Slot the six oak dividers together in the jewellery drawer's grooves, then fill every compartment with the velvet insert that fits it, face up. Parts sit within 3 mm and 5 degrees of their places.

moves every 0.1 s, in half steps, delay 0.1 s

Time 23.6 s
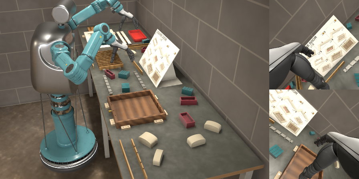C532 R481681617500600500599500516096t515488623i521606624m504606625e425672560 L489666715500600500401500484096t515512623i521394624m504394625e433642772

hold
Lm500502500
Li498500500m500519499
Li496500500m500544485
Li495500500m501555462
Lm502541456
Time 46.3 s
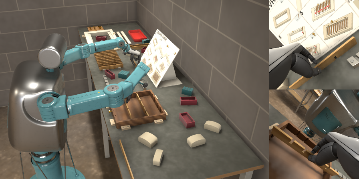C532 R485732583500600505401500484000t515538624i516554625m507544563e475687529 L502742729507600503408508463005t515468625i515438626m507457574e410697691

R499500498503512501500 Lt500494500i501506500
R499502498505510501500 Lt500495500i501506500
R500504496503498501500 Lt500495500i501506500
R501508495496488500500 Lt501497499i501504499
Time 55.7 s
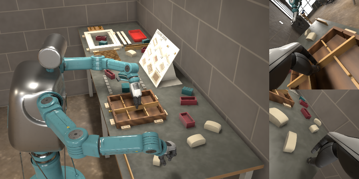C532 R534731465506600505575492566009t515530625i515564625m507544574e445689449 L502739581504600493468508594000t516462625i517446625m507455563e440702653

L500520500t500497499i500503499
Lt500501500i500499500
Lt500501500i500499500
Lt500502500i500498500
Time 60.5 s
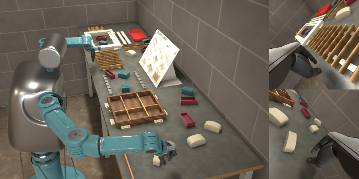C532 R534731465506600505575492566009t515530625i515564625m507544574e445689449 L418732736499600507506507400008t515470625i515436626m506456574e347690699

L420498606501438502500
L421498603501438502500
L425498598503442501500
L432498590503448501500
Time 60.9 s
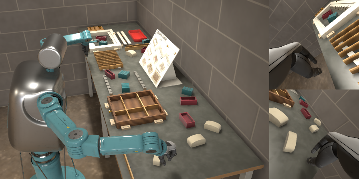C532 R534731465506600505575492566009t515530625i515564625m507544574e445689449 L401731758496600506549507413008t515470625i515436626m506456574e349690699

L448498569501460502500
L465500548501472502500
L483500526503486501500
hold
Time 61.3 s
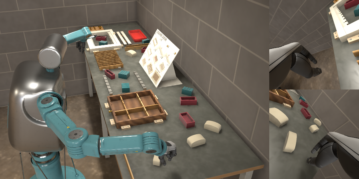C532 R534731465506600505575492566009t515530625i515564625m507544574e445689449 L390731771494600505571507430008t515470625i515436626m506456574e357691701

hold
L503500501500500500500
hold
hold
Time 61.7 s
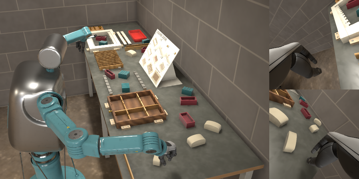C532 R534731465506600505575492566009t515530625i515564625m507544574e445689449 L390731772494600505571508430008t515470625i515436626m506456574e357692701

B500501500
B502505496
B504514489
B507524480
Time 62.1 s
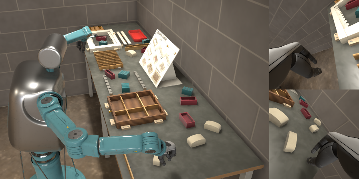C532 R533731464506600505575492565009t515530625i515564625m507544574e444689449 L392731773495600505571508430008t515470625i515436626m506456574e358692702

L499504503 B510534472
B513542466
B516549460
B518555455
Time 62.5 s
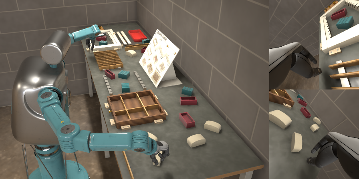C532 R525731466506600505581492558009t515530625i515564625m507544574e436689457 L412731785495600506564508424008t515470625i515436626m506456574e370692716

B520559452
B521562450
B521563448
B521563448
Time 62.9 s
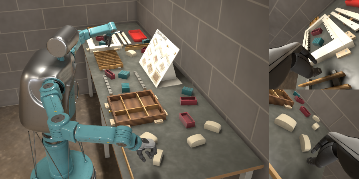C532 R511731470507600504589492545009t515530625i515564625m507544574e422689474 L447731803496600506552508415008t515470625i515436626m506456574e394692740

B520561450
B519557453
B517552457
B515546462
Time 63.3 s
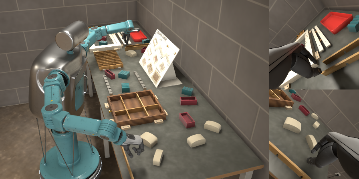C532 R498731476507600503595492531009t515530625i515564625m507544574e410689494 L485731815497600507539507408008t515470625i515436626m506456574e424692761

B513538468
B510530475
B506521483
B503511491
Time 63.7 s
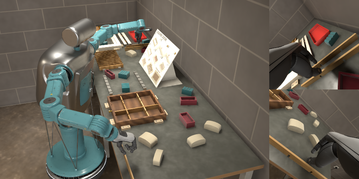C532 R491731480508600502597492523009t515530625i515564625m507544574e404689507 L508731819497600507530508405008t515470625i515436626m506456574e445692771

hold
hold
hold
hold
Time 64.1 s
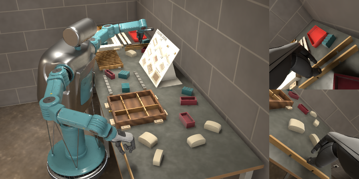C532 R490731480508600502597492522009t515530625i515564625m507544574e404689509 L511731819498600507529508405008t515470625i515436626m506456574e448692773

hold
hold
R497504499 L508502526492500498500
R497506499 L514506552485498495500
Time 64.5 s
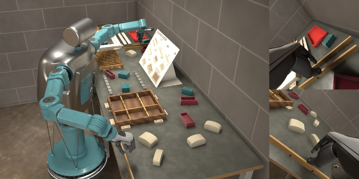C532 R490731480508600502597492522009t515530625i515564625m507544574e404689509 L511731819498600507529507405008t515470625i515436626m506456574e448692773

R497508499 L516508564483498494500
R497506499 L514506552485500495500
R497504499
L501500506
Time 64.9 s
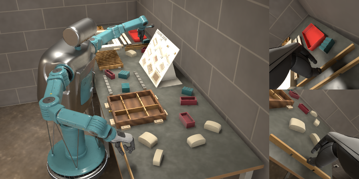C532 R489732480508600502597492522009t515530625i515564625m507544574e403690509 L514733830501600494530494405008t515470625i515436626m506456574e459692768

hold
hold
R500514500500502500500 L497514502
R500528500 L492526502
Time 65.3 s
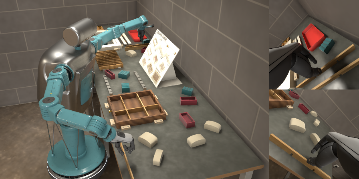C532 R489733480508600502597492522009t515530625i515564625m507544574e403690509 L514733830502600495530495405008t515470625i515436626m506456574e460692768

R498536501 L492534502
R500536500 L497536502
R500530500 L500532500
R500524500t500504500i500497500 L500524500t500496500i500504500
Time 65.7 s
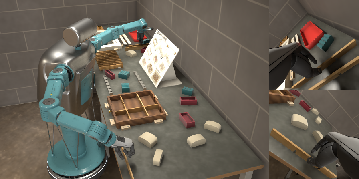C532 R489740480508600502597492521009t515530625i515564625m507544574e402692509 L512740831501600495530495405008t515470625i515436626m506456574e458694769

R500516500t500506500i500495500 L500516500t500494500i501506500
R500510500t500506500 L500510500t500494500i501506500
R500504500t500506500i501495500 Lt500494500i501506500
Rt500505500i501495500 L500502500t500494500i500506500
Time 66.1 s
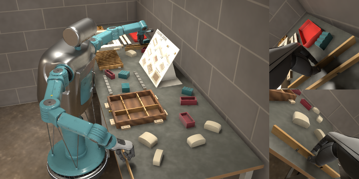C532 R489743481508600502597492521000t515536625i516559626m507544574e402693509 L513743831501600495530495405000t515464625i516442626m506456574e457695769

Rt500505500i501495500 Lt500494500i500506500
Rt500502499i500498499 Lt500497499i500504499
Rt501506498i501495498m500500499 L500500500t500494497i501508497m500500499
R500498500t501509496i501491496m500500497 L500498500t501489495i502510495m500500497
